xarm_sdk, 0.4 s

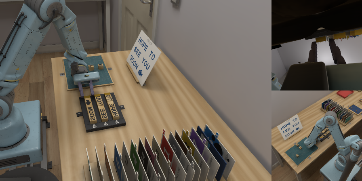R 375 2 27, 1 -87 -50, 100 1 1, 30. Camera 302 -829 632, 27 77 -58, 95 -30 5
arm.set_servo_cartesian([375.3, 2.5, 26.9, 178.9, 60.0, 89.6])
arm.set_gripper_position(356)

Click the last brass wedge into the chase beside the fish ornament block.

arm.set_servo_cartesian([369.4, 27.2, 78.7, 178.9, 41.7, 75.8])
arm.set_gripper_position(592)
